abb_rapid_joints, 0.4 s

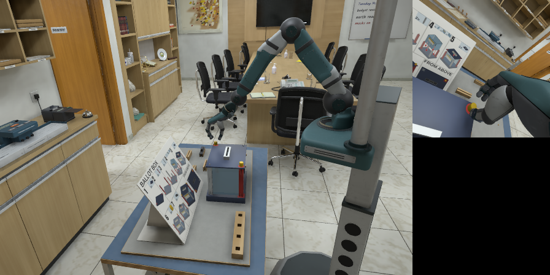R joints -16 30 119 -6 6, 566 167 244, -1 6 -100, 98 20 0, 29, tips 15 25 124, 21 68 125, 4 69 125. Torso joints 817. Base. Camera -161 1187 807, 56 -72 -41, -80 -59 -4
MoveAbsJ [-16.3,30.1,118.9,-6.0,5.6], vmax, fine, tool0;
g_MoveTo 28.9;
Set_thumb [14.8,25.0,124.1];
Set_index [21.1,68.4,125.0];
Set_middle [3.6,69.5,124.9];
Set_torso [816.7];
Set_base [0.0,0.0,0.0];

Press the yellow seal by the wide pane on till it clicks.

MoveAbsJ [-16.2,30.1,118.9,-6.0,5.4], vmax, fine, tool0;
g_MoveTo 20.3;
Set_thumb [14.8,29.0,124.1];
Set_index [21.1,64.4,125.0];
Set_middle [4.6,65.5,124.9];
